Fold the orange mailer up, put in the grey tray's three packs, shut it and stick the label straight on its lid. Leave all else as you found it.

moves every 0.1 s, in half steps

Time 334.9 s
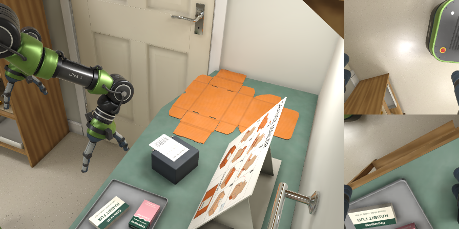C538 R453700449500600500572500570126t500425646i512574647m488574647e402589438 L367699524500600500428500430126t500575645i512426647m488426647e304610509

R493494499 L497498499
R494494505502498499500e475532495 L496496502502502499500
R489490514505496497500e436576483 L494494505504506498500
R480484519509492496500e412596475 L490494507506510499500
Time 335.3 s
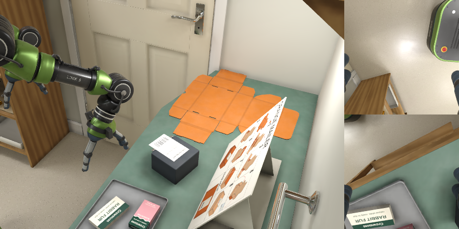C538 R452700450500600502571499571126t500425646i512574647m488574647e398594436 L367699524500600501427501432126t500575645i512426647m488426647e304610508

R475478521511492495500 L488492508506512499500
R476478523513492494500 L488492508507514501500
R478482524513492494500 L491492509507514501500
R477480534515488495500 L491494509508514498500
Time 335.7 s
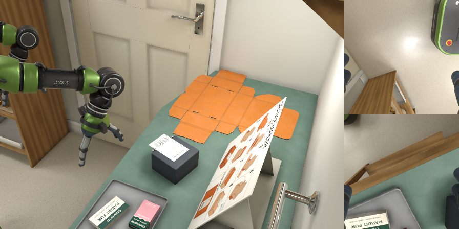C538 R449696455503600509567491574126t500425646i512574647m488574647e384607433 L365698526500600505421504438126t500575645i512426647m488426647e302611507

R467470550522482491500 L490494512511514495500
R457460566529476490500 L488492512514516493500
R448452575534474488500 L486490512516518492500
R447450578536472487500 L484490512516518492500
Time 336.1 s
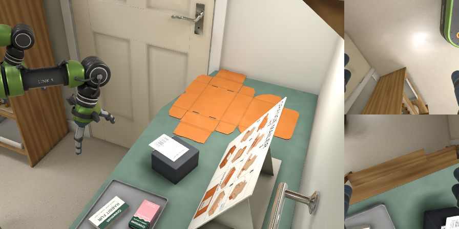C538 R442690466507596526555475579126t500425646i512574647m488574647e372615430 L364697528505599513416511447126t500575645i512426647m488426647e297615505

R448452579535472485500 L487492513514520493500
R450456579535474485500 L487492513513520494500
R451458580536474487500 L489492514513522496500
R451460580536474487500 L486490516516524496500
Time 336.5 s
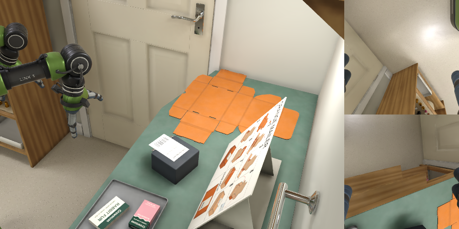C538 R433682481509588547539454579126t500425646i512574647m488574647e360620427 L362695531511597520411518459126t500575645i512426647m488426647e292618502

R451460580536472487500 L481488521520530499500
R451462580536472487500 L477484525521536501500
R449464581536472487500 L476484528521538505500
R447468582536472487500 L477484529520538508500
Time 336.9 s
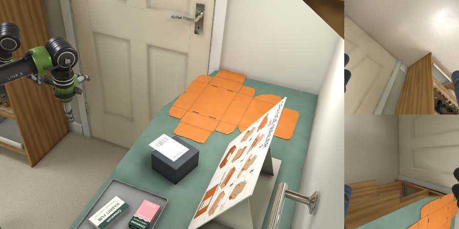C538 R425675495506575565522435573126t500425646i512574647m488574647e353622425 L359693535515595529404521481126t500575645i512426647m488426647e286620500

R448470584536474487500 L477488529520536508500
R449474586536474487500 L477490529521536507500
R451474585536474487500 L475494530521536503500
R449476586536472487500 L475496530522538500500
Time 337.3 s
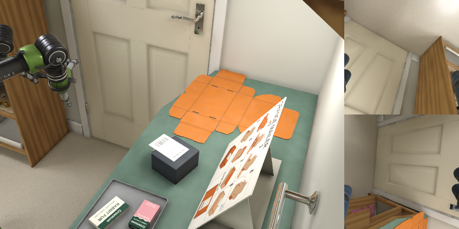C538 R416671510499560580506420560126t500425646i512574647m488574647e349623424 L355692541518591536402518505126t500575645i512426647m488426647e281622498

R449478586536472487500 L473500531523540497500
R449478586536472487500 L473502531523540497500
R449480586536474487500 L473506531523540497500
R449480586536474487500 L475506530523538497500
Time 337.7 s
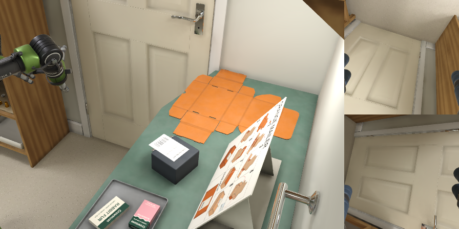C538 R408667524490544589492410544126t500425646i512574647m488574647e347624425 L352692546528587542405517528126t500575645i512426647m488426647e271624495

R450482587536474487500 L475508530523538497500
R459484574530478488500 L475510530523538497500
R473490545519486493500 L475510530523540497500
L475510530523540497500
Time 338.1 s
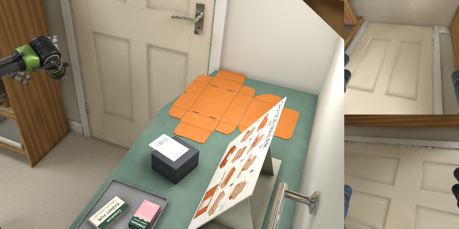C538 R400664537480529594481405525126t500425646i512574647m488574647e348623428 L348694551539580545415513551126t500575645i512426647m488426647e261625493

L475510530523540497500
L478508524521532496500
L485504514514520497500
hold
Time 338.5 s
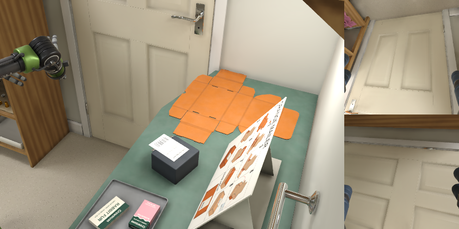C538 R400664537480528594481405524126t500425646i512574647m488574647e348623428 L344695556549574545428506569126t500575645i512426647m488426647e253626490

hold
hold
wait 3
R496496497 L496498497
hold
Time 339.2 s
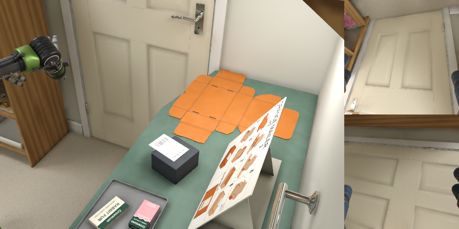C538 R400664537480528594481405524126t500425646i512574647m488574647e348623428 L344695556549574546428506569126t500575645i512426647m488426647e252626490

hold
R497498499
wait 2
B501501499
B506503494
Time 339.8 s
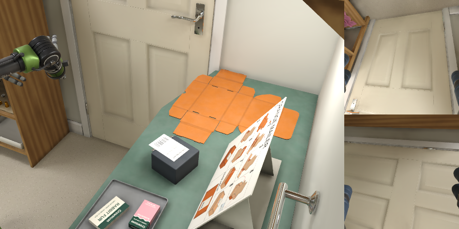C538 R400664537480528594481405524126t500425646i512574647m488574647e348623428 L344695556549574546428506569126t500575645i512426647m488426647e252626490

B514506486
B522510478
B529513472
B537516465
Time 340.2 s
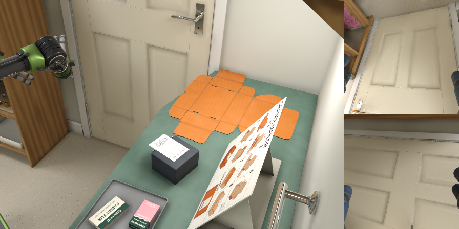C538 R409663538485528595482405525126t500425646i512574647m488574647e350623432 L354695560552574543432506573126t500575645i512426647m488426647e259626500

B543518459
B548521454
B552522449
B556523445
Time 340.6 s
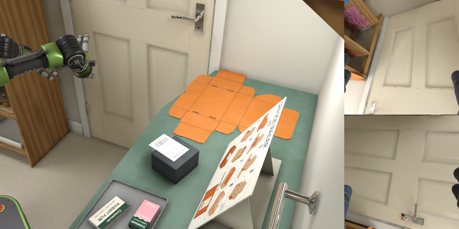C538 R427664540496528596485405527126t500425646i512574647m488574647e358623443 L375695568557574537441506580126t500575645i512426647m488426647e277626522

B559524443
B560525442
B560525442
B560524443
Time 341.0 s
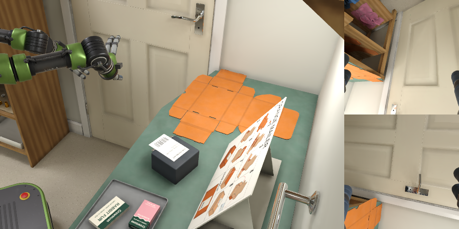C538 R458664538515528595491405530126t500425646i512574647m488574647e370623454 L412695575563574525457506590126t500575645i512426647m488426647e303626546

B558524444
B555523447
B551521450
B546519455
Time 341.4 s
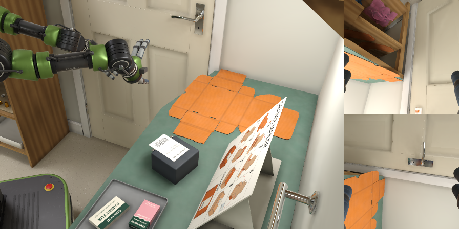C538 R482664532529528591496405531126t500425646i512574647m488574647e382623463 L443695576566574515472506596126t500575645i512426647m488426647e331626564

B540517461
L496496497500500500500 B533515467
B527512474
B519509481
